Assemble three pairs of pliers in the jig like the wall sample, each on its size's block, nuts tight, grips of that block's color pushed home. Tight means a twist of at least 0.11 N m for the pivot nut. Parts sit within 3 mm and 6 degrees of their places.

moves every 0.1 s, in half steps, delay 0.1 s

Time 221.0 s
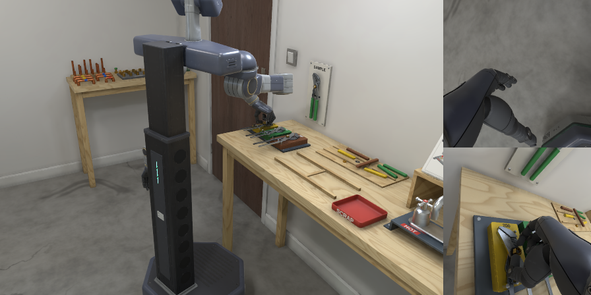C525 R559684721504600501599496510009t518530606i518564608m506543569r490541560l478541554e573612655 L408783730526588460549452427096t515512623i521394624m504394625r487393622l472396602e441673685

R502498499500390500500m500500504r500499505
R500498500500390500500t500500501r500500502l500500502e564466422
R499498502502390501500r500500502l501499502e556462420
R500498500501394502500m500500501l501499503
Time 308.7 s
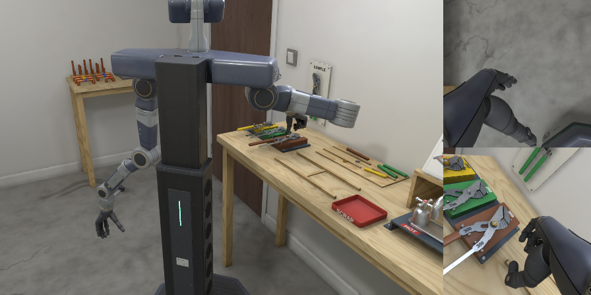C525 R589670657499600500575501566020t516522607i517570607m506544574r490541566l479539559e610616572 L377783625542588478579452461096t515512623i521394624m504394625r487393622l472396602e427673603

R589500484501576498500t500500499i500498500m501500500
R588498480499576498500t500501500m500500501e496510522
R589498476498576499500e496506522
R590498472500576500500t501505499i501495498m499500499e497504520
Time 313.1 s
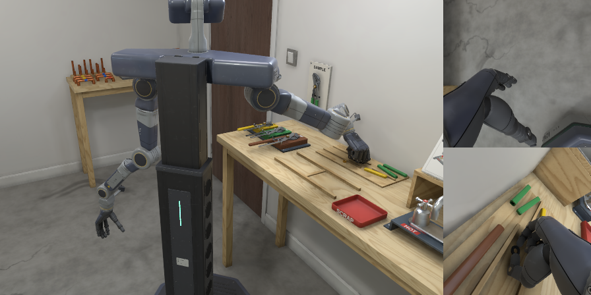C525 R651694630500600500562500421006t518532606i518561608m506543571r490540563l479539557e605629580 L377783625542588478579452461096t515512623i521394624m504394625r487393622l472396602e427673603

Rm500500497l500500498
Rm500500497r500500497l500500498
hold
Rm500500497r500501498l500501498
hold
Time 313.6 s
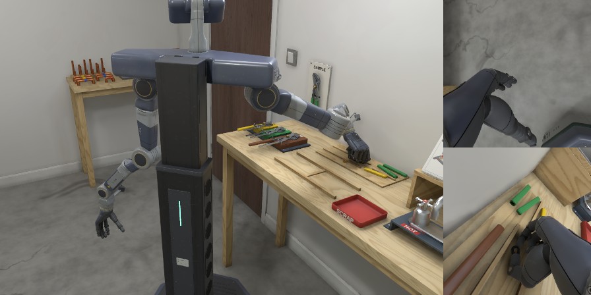C525 R651694630500600500562500421006t518532606i518561608m506543566r491541559l479540554e605629580 L377783625542588478579452461096t515512623i521394624m504394625r487393622l472396602e427673603

R499494498
R498468499m500501499r499501499l500501499
R497438503e511472497
R486420523e513462514
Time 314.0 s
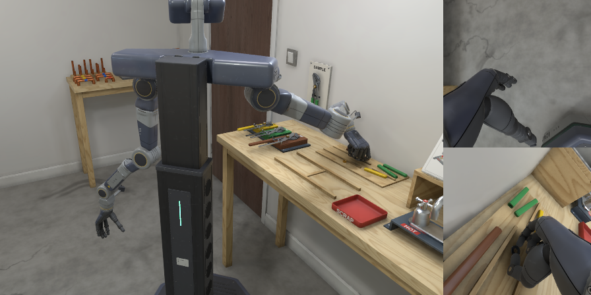C525 R651687630499600500562501421006t518532606i518561608m506544564r490542558l478541552e606627579 L377783625542588478579452461096t515512623i521394624m504394625r487393622l472396602e427673603

R474416545e509460536
R457432569500494500500
R447452583500486500500
R442468588500464500500
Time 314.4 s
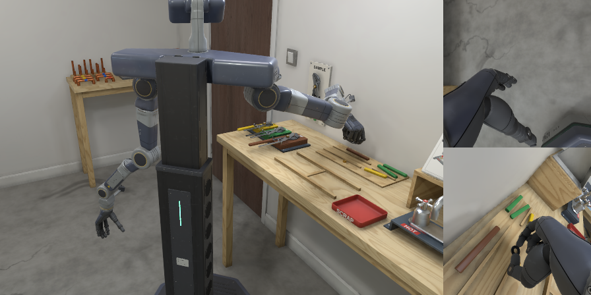C525 R642672647500600500568501427006t518532606i518561608m506544564r490542558l478542552e607620589 L377783625542588478579452461096t515512623i521394624m504394625r487393622l472396602e427673603

R438480585500440500500e495488528
R436488578500426500500e499490512
R437494572502422501500e501492502
R439496567502422501500e503492497
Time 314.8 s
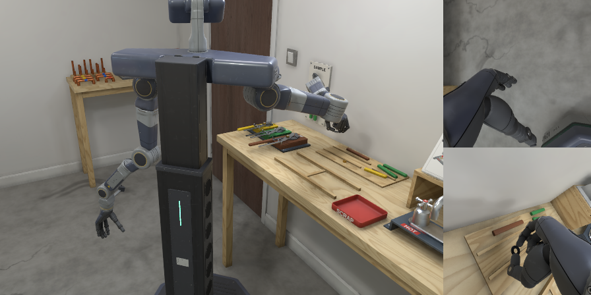C525 R630670662500600500594500467006t518532606i518561608m506544564r490542558l478542552e606618593 L377783625542588478579452461096t515512623i521394624m504394625r487393622l472396602e427673603

R439498560500420500500e504494493
R440500556500420500500e504496491
R439500552502422501500e505496489
R437498550502422501500e505494489
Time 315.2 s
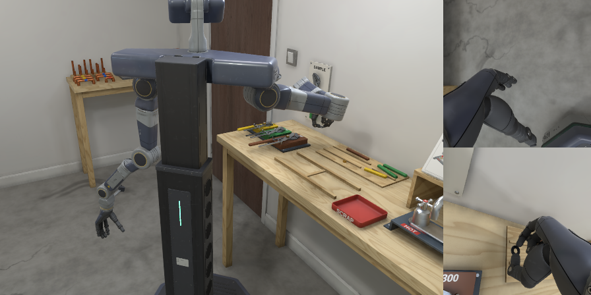C525 R617670675500600499597500526006t518532606i518561608m506544564r490542558l478542552e607616591 L377783625542588478579452461096t515512623i521394624m504394625r487393622l472396602e427673603

R436498547501422502500e503500490
R434498545501422502500e502500492
R432498544502420501500e502494499
R429498543500420500500
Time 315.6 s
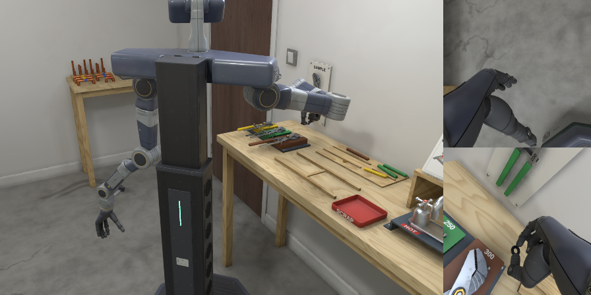C525 R602670686500600499565501576006t518532606i518561608m506544564r490542558l478542552e608615590 L377783625542588478579452461096t515512623i521394624m504394625r487393622l472396602e427673603

R423498542500422500500
R417500540502422501500
R409506540501422502500e487502532
R407516538501432502500e483504541
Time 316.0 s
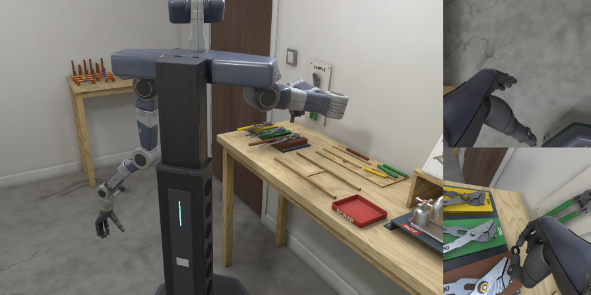C525 R582671697500600499505501600006t518532606i518561608m506544564r490542558l478542552e606615595 L377783625543588478579452461096t515512623i521394624m504394625r487393622l472396602e427673603

R413528533502446501500
R437540521500468500500
R464542509
R487528501
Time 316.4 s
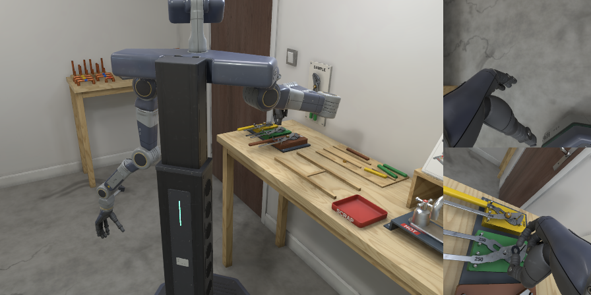C525 R570678701500600499486501599006t518532606i518561608m506544564r490542558l478542552e602620602 L377783625542588478579452461096t515512623i521394624m504394625r487393622l472396602e427673603

hold
hold
hold
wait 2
R501508498502500499500
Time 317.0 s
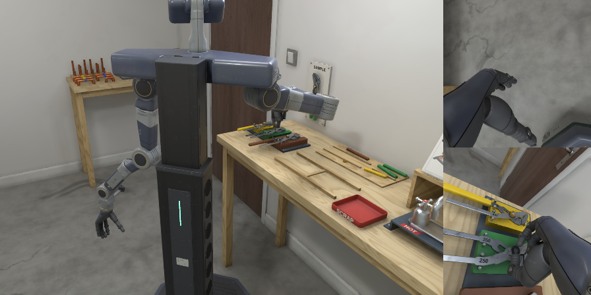C525 R570680701500600499486501599006t518532606i518561608m506544564r490542558l478542552e601621602 L377783625543588478579452461096t515512623i521394624m504394625r487393622l472396602e427673603

R501518496
R499522496502500499500
R501520498t500503499
Rt500501500i500499500
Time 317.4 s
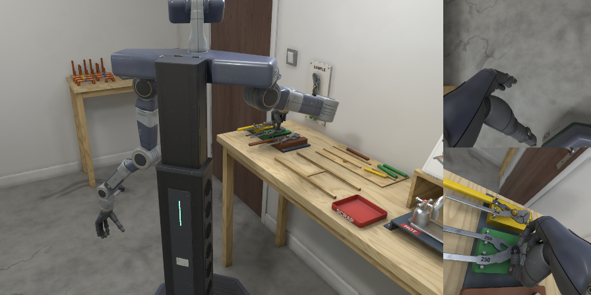C525 R570683701501600501486500599006t518532606i518561608m506544564r490542558l478542552e601623602 L377783625542588478579452461096t515512623i521394624m504394625r487393622l472396602e427673603

R499502498t500499500i500501500
Rt500498500i500503500
Rt500496501i500504500
Rt500495500i499506500m500499504r500500502l500499502
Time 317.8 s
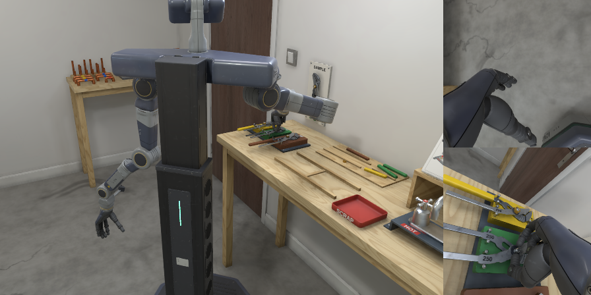C525 R570684701501600501486499599008t518530607i518563608m506544564r490542558l478542552e601623601 L377783625543588478579452461096t515512623i521394624m504394625r487393622l472396602e427673603

Rm500500506l500500503
Rm500499507r501497504l500498505
Rm500500506r500497504l500499503
Rr500498504
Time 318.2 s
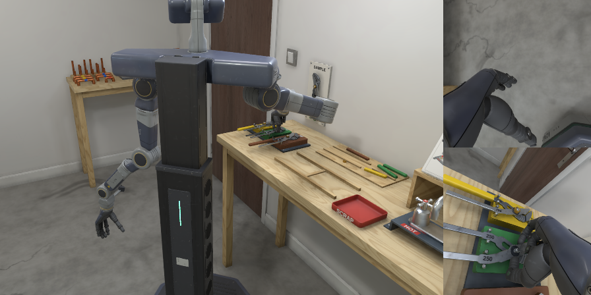C525 R570684701501600501486499599015t518526606i517568608m506543572r490539562l478540557e601623601 L377783625543588478579452461096t515512623i521394624m504394625r487393622l472396602e427673603

Rl501500502
Rm500500501
Rr500501501
Rr500501501
Rr500501501l500499501
R501494498t500501500
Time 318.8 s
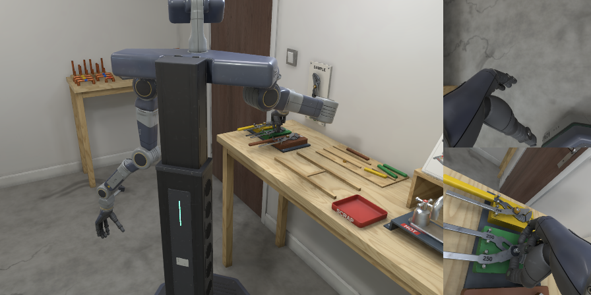C525 R570684701501600501486499599015t518526606i517568608m506543574r490540565l479540559e601623601 L377783625543588478579452461096t515512623i521394624m504394625r487393622l472396602e427673603

R501470498t500503499i500497499m500500499e505480503
R503446495t500502500i500497500m500500501r500500501e513466499
R523436475t500502499i500498499m500500499r500501500
R546442452500498500500t500500501i500499500m500500501r500500501
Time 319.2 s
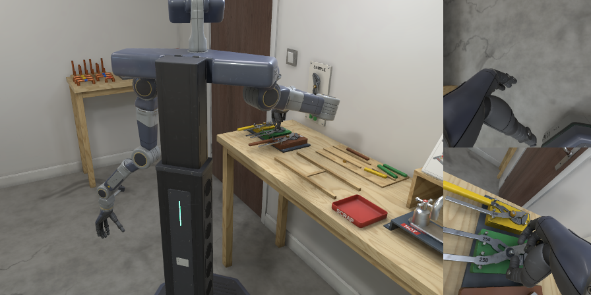C525 R571677700501600501486499599012t518528606i517566608m506543574r490540566l478539559e603618599 L377783625543588478579452461096t515512623i521394624m504394625r487393622l472396602e427673603

R563462434500494500500t499501499i500498499m500500499r500500499
R571484426500492500500t500499500i500500501m500500501r500499500
R574496424499490502500e518506418
R573498426499488502500t500500501r500500501e513502421
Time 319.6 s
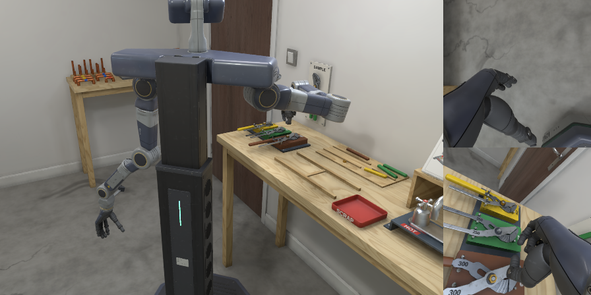C525 R585670686501600501482499598011t517528606i518565608m506543574r490540566l478539559e609618582 L377783625543588478579452461096t515512623i521394624m504394625r487393622l472396602e427673603

R572498424498486499500
R572498424498486499500
R572498424500486500500
R574500424500486500500e494508443
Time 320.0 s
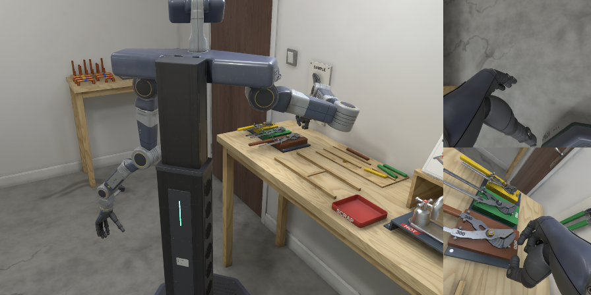C525 R601670669501600501472499596011t517529607i517566608m506543574r490540566l478539559e609620565 L377783625543588478579452461096t515512623i521394624m504394625r487393622l472396602e427673603

R574500424498486499500e494502451
R573500426498486499500e494502459
R571500426500486500500e493504463
R572502424500486500500e494502469
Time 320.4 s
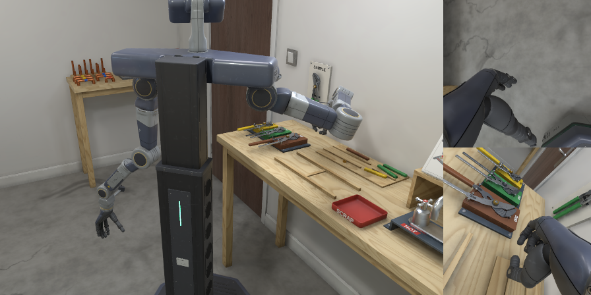C525 R617670653500600501462499593011t517529607i518566608m506543574r490540566l478539559e607621555 L377783625542588478579452461096t515512623i521394624m504394625r487393622l472396602e427673603

R572508424498488499500e494504478
R571518428498490499500e496502484
R563534434500492500500e496506491
R554546444500494500500
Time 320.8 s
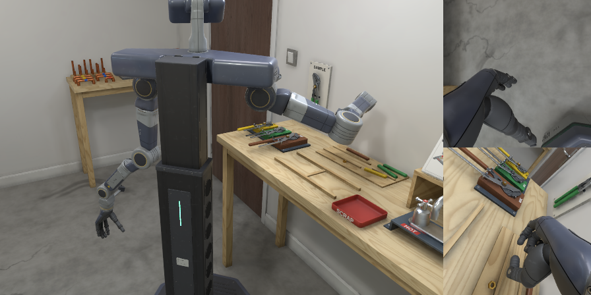C525 R632673637500600501455499589011t517529607i518566608m506543574r490540566l478539559e606622551 L377783625542588478579452461096t515512623i521394624m504394625r487393622l472396602e427673603

R533552463
R515546483
R503526495
R499506498
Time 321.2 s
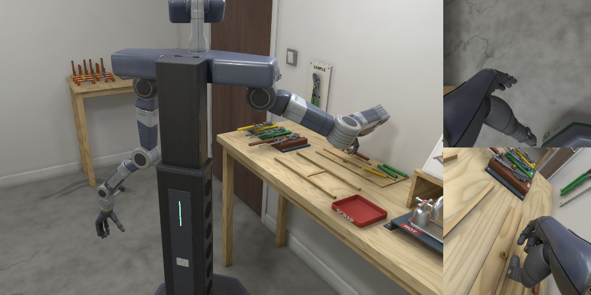C525 R639684630500600501453499588011t517529607i518566608m506543574r490540566l478539559e604626552 L377783625542588478579452461096t515512623i521394624m504394625r487393622l472396602e427673603

hold
R499498498
hold
hold
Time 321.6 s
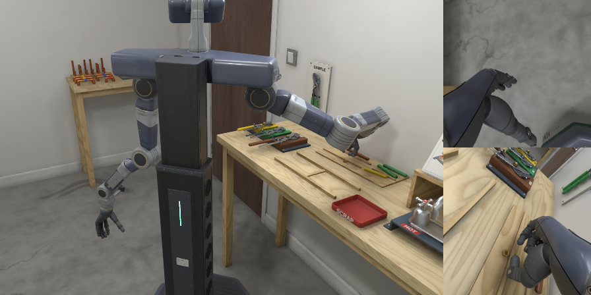C525 R639684630500600501453500588011t517529607i518566608m506543574r490540566l478539559e604626552 L377783625542588478579452461096t515512623i521394624m504394625r487393622l472396602e427673603

R496502499
R492520498498502499500
R491538496498504499500
R493544496500504500500
R497538497e495512503
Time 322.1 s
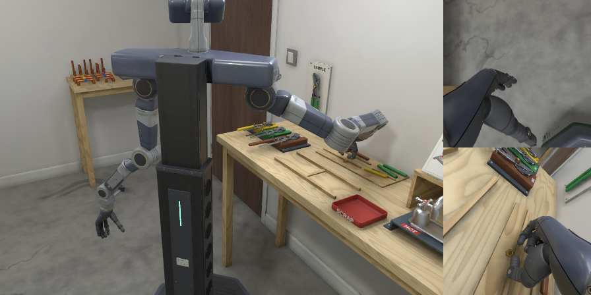C525 R638690630500600500454500589011t517529607i518566608m506543574r490540566l478539559e603630552 L377783625542588478579452461096t515512623i521394624m504394625r487393622l472396602e427673603

R498522499
hold
hold
Rt500504499i500496500
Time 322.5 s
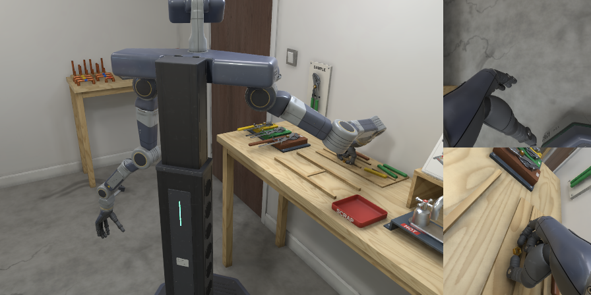C525 R638694630500600500455500589011t517529607i518565608m506543574r490540566l478539559e603630552 L377783625542588478579452461096t515512623i521394624m504394625r487393622l472396602e427673603

Rt500505500
Ri500495500
Ri500496500
Ri500496501
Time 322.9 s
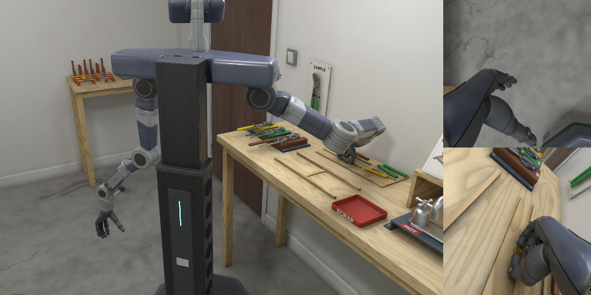C525 R638694630500600500455500589004t517533607i518561607m506543574r490540566l478539559e603630552 L377783625542588478579452461096t515512623i521394624m504394625r487393622l472396602e427673603

Rt500502500i500498501
Rt500499499i500499499r500500499
Rt501502498i501497498m500500497r500500497l501501498
hold
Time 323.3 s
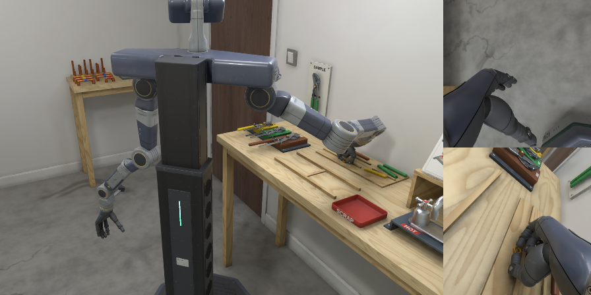C525 R638694630500600500455500589004t517533607i518560608m506543574r490540566l479539559e603630552 L377783625542588478579452461096t515512623i521394624m504394625r487393622l472396602e427673603

Rt501504498i501496499m500500497r500500497l501500497
Ri500496499m500500497r500500497l500500498
Rm500500497r500500497l500500498
Ri500496499m500500497r500500497l500500498
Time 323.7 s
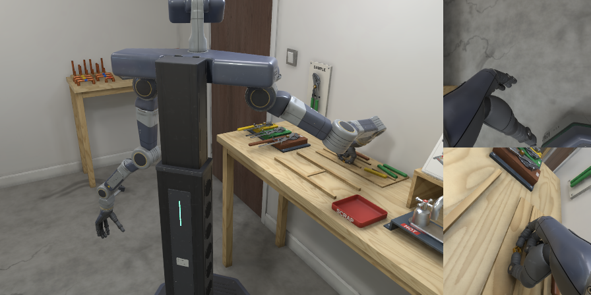C525 R638694630500600500455500589003t518534606i518559607m506543570r490540562l479539556e603630552 L377783625542588478579452461096t515512623i521394624m504394625r487393622l472396602e427673603

Rt500504499m500500497r500500497l501501498
Rm500500497l501501498
Ri501495498m500500497r500501497l500501498
hold
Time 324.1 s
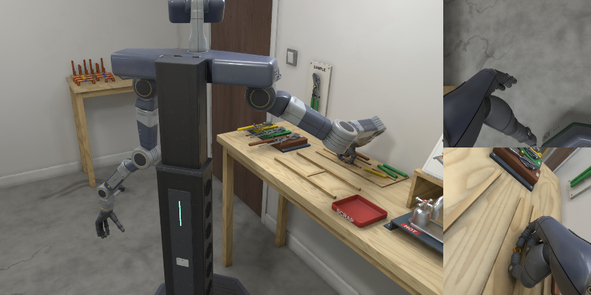C525 R638694630500600500455500589003t518534606i518559608m506543566r490540559l479540554e603630552 L377783625542588478579452461096t515512623i521394624m504394625r487393622l472396602e427673603

R499496498m500501498l500500498
R499470498
R496440501m500501498r499501499l500501499
R483420516
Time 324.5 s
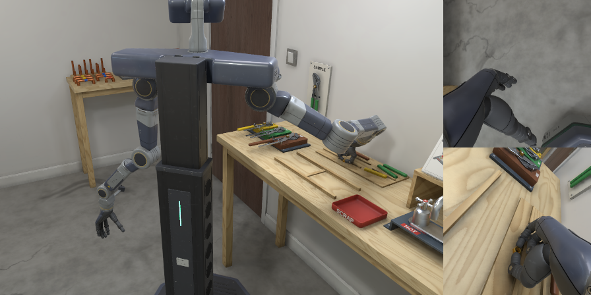C525 R638690630500600500455500589003t518534606i518559608m506544564r490541557l479541552e603628551 L377783625542588478579452461096t515512623i521394624m504394625r487393622l472396602e427673603

R465416532e514464495
R447430550r500502499e515468506
R436450564500496500500e513478520
R427468572500486500500e514488541
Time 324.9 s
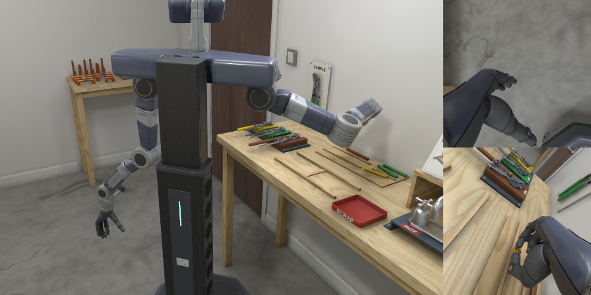C525 R629674639500600500455500589003t518534606i518559608m506545563r490542556l478542551e606622552 L377783625542588478579452461096t515512623i521394624m504394625r487393622l472396602e427673603

R424478575500476500500e514492557
R424488575500470500500e513494570
R425494573500466500500e509494577
R423496573502464501500e503498583
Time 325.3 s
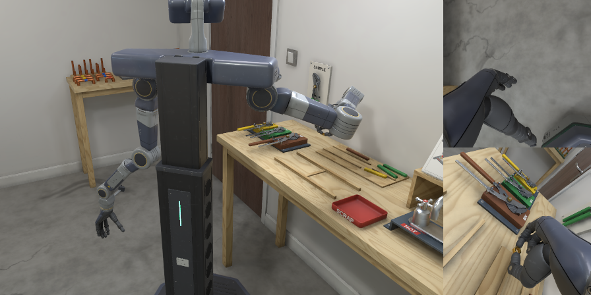C525 R614670655501600499439501579003t518534606i518559608m506545563r490543556l478542551e609620567 L377783625542588478579452461096t515512623i521394624m504394625r487393622l472396602e427673603

R422496575502462501500e497496590
R424498575502460501500e490494599
R424498575500460500500e483490605
R424500575500462500500e474488607
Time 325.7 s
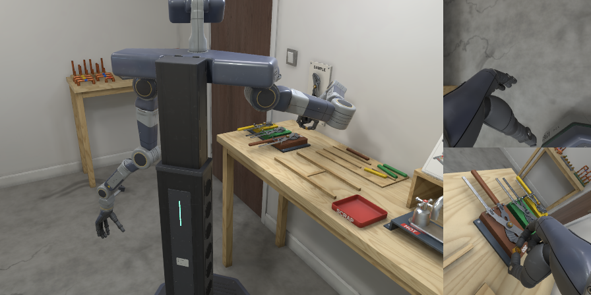C525 R597670672500600500418500558003t518534606i518559608m506545563r490543556l478542551e607619588 L377783625542588478579452461096t515512623i521394624m504394625r487393622l472396602e427672603

R424500575502462501500e463490608
R425500573502464501500e453488608
R425506573500468500500e440486608
R428518570501474498500
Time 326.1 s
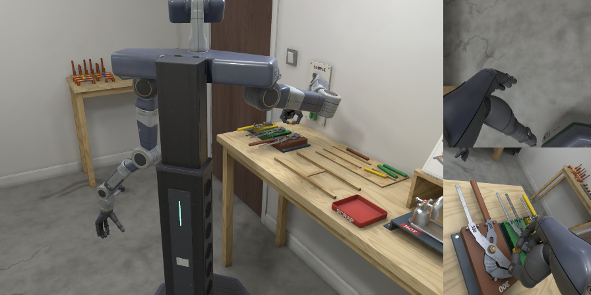C525 R581670689500600500406500533003t518534606i518559608m506545563r490543556l478542551e597616611 L377783625542588478579452461096t515512623i521394624m504394625r487393622l472396602e427673603

R436532562502482499500
R457542538502490501500
R479544517500496500500
R495526505
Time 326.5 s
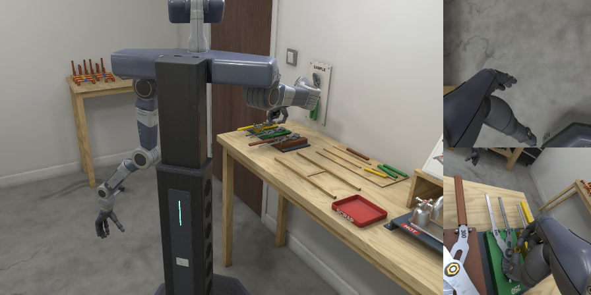C525 R570678701500600500402500521003t518534606i518559608m506545563r490543556l478542551e585618625 L377783625543588478579452461096t515512623i521394624m504394625r487393622l472396602e427673603

hold
R501500496
hold
hold
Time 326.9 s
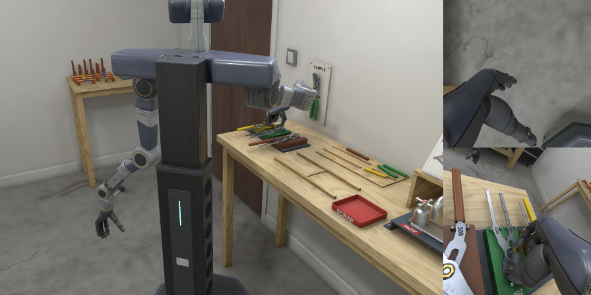C525 R569680701500600500402500521003t518534606i518559608m506545563r490543556l478542551e584618625 L377783625543588478579452461096t515512623i521394624m504394625r487393622l472396602e427673603

hold
R501502498502508501500t500506497i501493496
R501508498504514501500t500507497i501492496
R501510496504512501500
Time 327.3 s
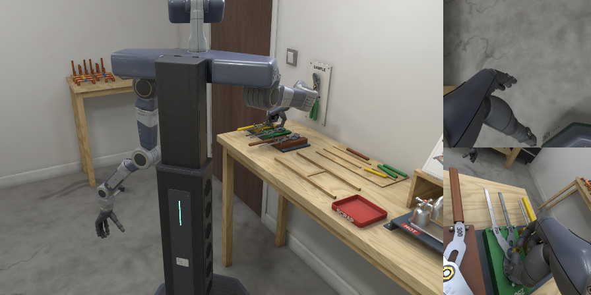C525 R569682701500600501404500526003t518534606i518559608m506545563r490543556l478542551e586620623 L377783625543588478579452461096t515512623i521394624m504394625r487393622l472396602e427673603

R501510496502510501500
R502508499500536500500e530510464
R502502499499566498500e550514437
R503500495501580498500
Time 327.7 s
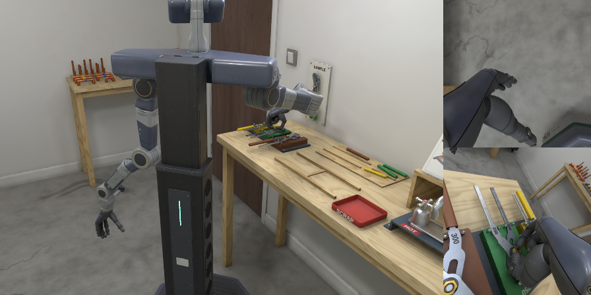C525 R570683701502600501419501558003t517534606i518558608m506545563r490543556l478542551e593622614 L377783625543588478579452461096t515512623i521394624m504394625r487393622l472396602e427673603

R503500497502580501500e543500439
R503500497502576501500
R501500496500574500500
R499500496500572500500e513492481
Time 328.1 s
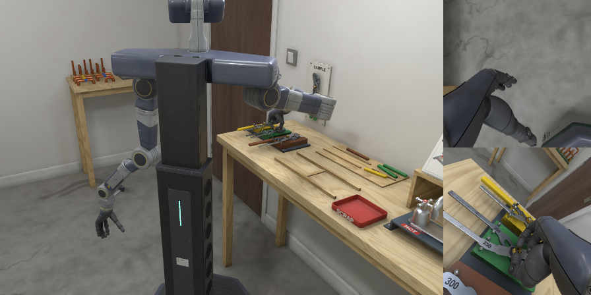C525 R570683701502600501456500590003t517534606i518558608m506545563r490543556l478542551e601620604 L377783625543588478579452461096t515512623i521394624m504394625r487393622l472396602e427673603

R500500494500568500500e501516488
R502500494500570500500e489536495
R501500496500574500500
R501500496500578500500
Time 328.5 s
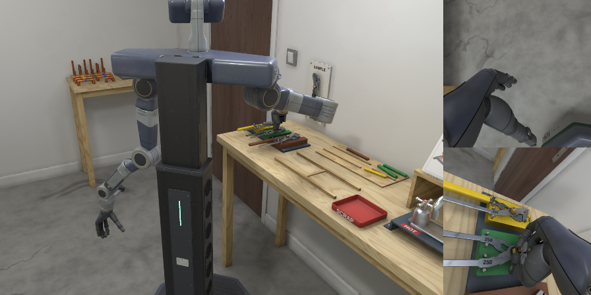C525 R570683701501600500515500599003t517534606i518559608m506545563r490543556l478542551e599625602 L377783625543588478579452461096t515512623i521394624m504394625r487393622l472396602e427673603

R499500496500586500500
R499500496498600499500e453516560
R499500496498608499500
R499500496499610498500e429504581
